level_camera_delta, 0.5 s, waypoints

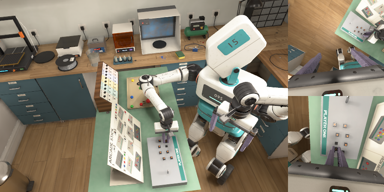R 61 1052 636, 0 100 1, -100 0 -5, 13. L 295 727 442, 0 100 0, -70 0 72, 128. Base. Camera 1951, -5 72 70, 100 7 0

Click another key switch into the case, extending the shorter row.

R503507482498496500487 L500500500500500500500 B500500500
